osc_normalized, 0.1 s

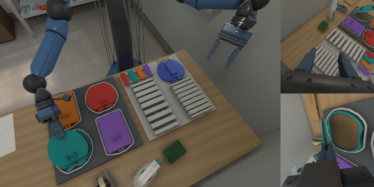R 661 -412 127, 78 12 -61, -61 -9 -79, 5. L 613 253 301, 43 -53 -73, -78 -63 0, 60. Base. Camera 901 -142 741, -47 14 -87, 29 96 0

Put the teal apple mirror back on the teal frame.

[0.000, 0.000, 0.000, 0.000, 0.000, 0.000, 1.00, 0.000, 0.000, 0.000, 0.000, 0.000, 0.000, -0.27, 0.000, 0.000, 0.000]
